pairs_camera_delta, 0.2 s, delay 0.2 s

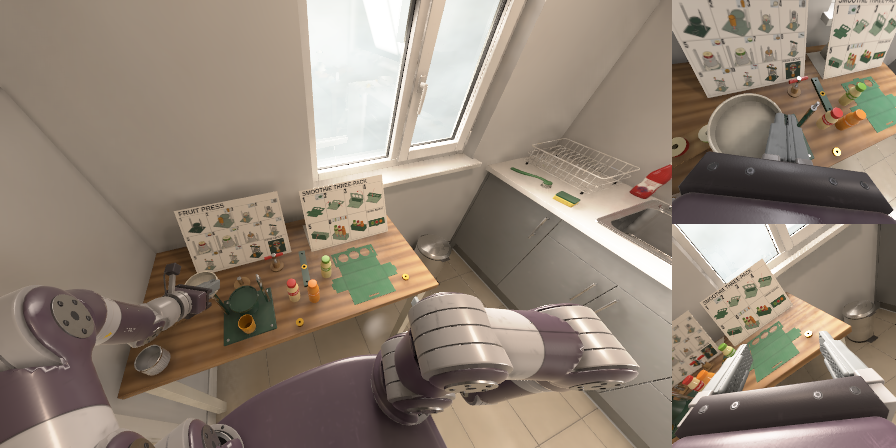R 289 249 684, -8 -47 88, 96 21 20, 94. L -367 183 671, 12 -9 99, 99 11 -11, 4. Base. Camera 875, 0 -71 -71

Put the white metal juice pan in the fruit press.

R: position x=+1 y=+0 z=+1 | L: position x=+62 y=-3 z=+59 rotation rx=+0.2 ry=+0.1 rz=+0.0 grip=-3 | base forward=+0 left=+0 turn_left=+0.0
